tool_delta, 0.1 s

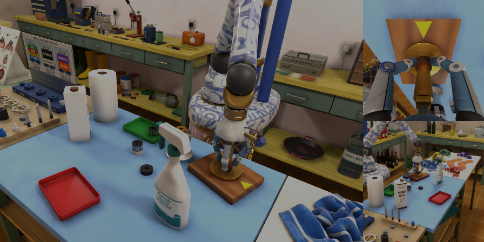R 160 446 606, 1 100 0, -99 1 -17, 31, tips 0 -24 146, 20 12 146, -20 12 146. Base. Camera 502, 3 47 88, 100 -6 0

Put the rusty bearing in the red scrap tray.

R500500495500500500484t500523487i471484481m527484482 B500500500
